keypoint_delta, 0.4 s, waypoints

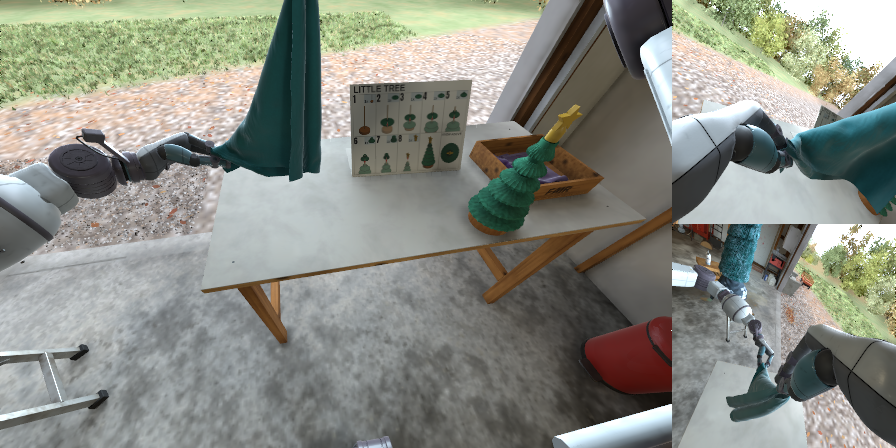R -56 -28 472, -2 100 -2, -99 -2 14, 0, tips 20 51 153, 30 61 155, 4 58 153. L -285 355 495, 92 38 4, 4 1 -100, 0, tips 24 -53 154, 32 -67 156, 10 -61 155. Base. Head -10 50. Camera 564, 0 77 64, 100 0 0

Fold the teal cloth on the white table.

R560547517491499484495498495t505536483i498476488m503491495 L479390478460564498460564498t502463482i496525488m497512493 B500500500 E500500
